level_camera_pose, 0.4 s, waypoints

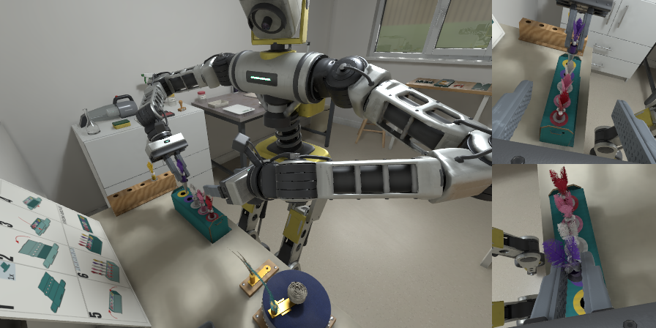R -208 362 573, 47 74 -48, -72 0 -70, 15. L -63 293 431, -64 42 65, 71 0 70, 80. Base. Camera 1294, -2 50 86, 100 4 0
R448591393547574452428500430015 L484573358436542565571500570080 B500500500

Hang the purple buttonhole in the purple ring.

R449604392547574452428500431012
